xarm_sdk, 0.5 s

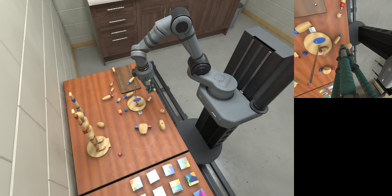R 395 -215 114, -20 5 -98, -82 -55 14, 13. Base. Camera 668 411 920, -23 -56 -79, -93 37 0
arm.set_servo_cartesian([394.6, -215.3, 113.8, 171.8, 8.8, -57.6])
arm.set_gripper_position(86)
base.move(0.0, 0.0, 0.0)

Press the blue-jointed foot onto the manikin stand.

arm.set_servo_cartesian([468.6, -255.3, 98.9, 179.6, 9.8, -54.3])
arm.set_gripper_position(7)
